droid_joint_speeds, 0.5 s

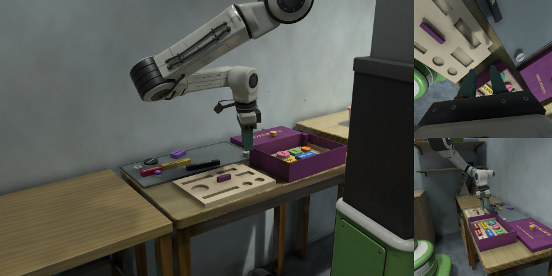R joints -73 63 119 129 -49 -79 42, 588 -37 101, 9 -11 -99, 95 -28 12, 33. Torso joints 483. Base. Camera -523 523 535, 89 -33 -31, -36 -93 -2

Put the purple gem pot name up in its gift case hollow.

[-0.12, 0.45, 0.11, -0.29, -0.44, 0.46, 1.12, 0.65, 0.001, 0.000, 0.000, 0.000]
